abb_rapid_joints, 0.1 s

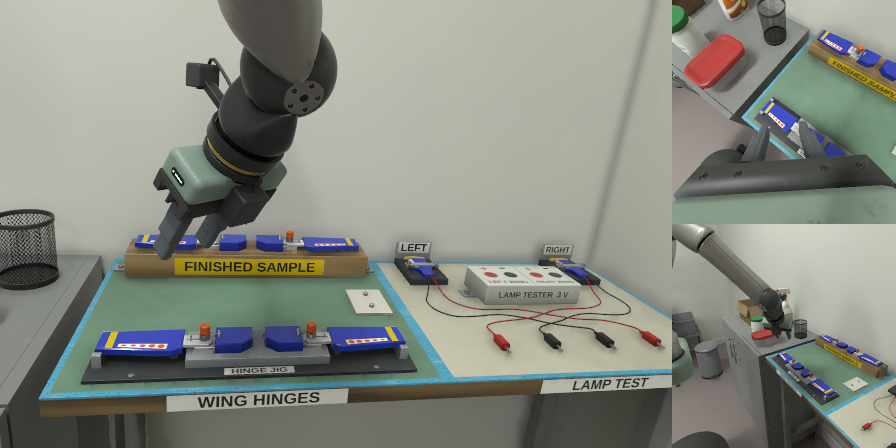R joints 57 29 21 111 38 43 71, 502 -219 162, 43 38 -82, 66 -75 0, 42. Torso joints 515. Base. Camera -27 -258 356, 93 -21 -30, -19 -98 9
MoveAbsJ [57.0,28.6,21.3,110.9,38.3,42.5,70.9], vmax, fine, tool0;
g_MoveTo 42.0;
Set_torso [514.6];
Set_base [0.0,0.0,0.0];

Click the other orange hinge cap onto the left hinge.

MoveAbsJ [58.3,23.1,21.3,113.7,38.9,45.7,71.4], vmax, fine, tool0;
g_MoveTo 50.7;
